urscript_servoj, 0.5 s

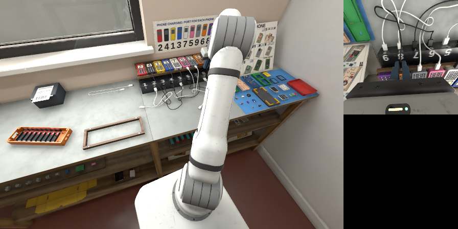R joints 36 34 77 9 56 -34, 615 -369 112, 26 -3 -97, 11 99 0, 7. Torso joints 325. Base. Camera -6 120 572, 59 -25 -77, -39 -92 0
servoj([0.6289, 0.5982, 1.3380, 0.1527, 0.9815, -0.5922])
rq_move(239)
set_torso([0.325])
set_base([0.000, 0.000, 0.0000])

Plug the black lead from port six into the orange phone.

servoj([0.6113, 0.6478, 1.2538, 0.1453, 1.0078, -0.5688])
rq_move(255)
